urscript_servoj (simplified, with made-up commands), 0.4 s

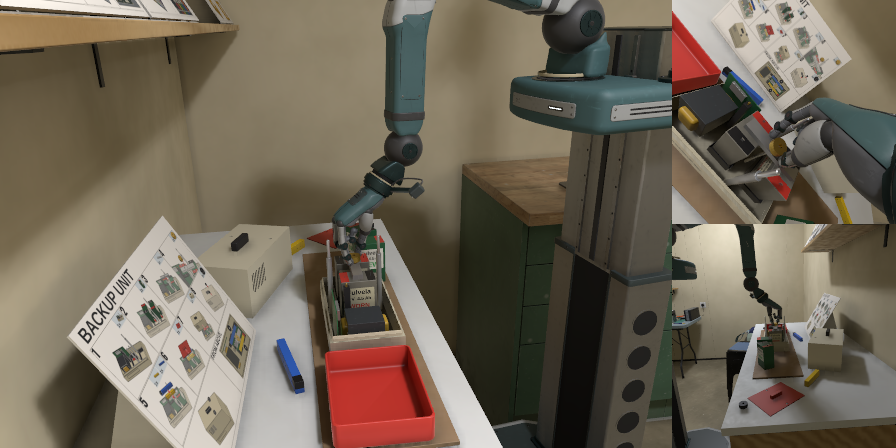R joints -1 59 119 -35 -2, 533 25 145, 0 -2 -100, 100 6 0, 4, tips -1 34 124, 31 61 126, 6 44 70. Torso joints 952. Camera 785 1007 587, -20 -92 -35, -97 23 -5
servoj([-0.0232, 1.0371, 2.0702, -0.6110, -0.0410])
rq_move(245)
set_thumb([-0.001, 0.034, 0.124])
set_index([0.031, 0.061, 0.126])
set_middle([0.006, 0.044, 0.070])
set_torso([0.952])

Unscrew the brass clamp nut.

rq_move(214)
set_thumb([0.016, 0.027, 0.124])
set_index([0.014, 0.068, 0.125])
set_middle([0.006, 0.044, 0.071])
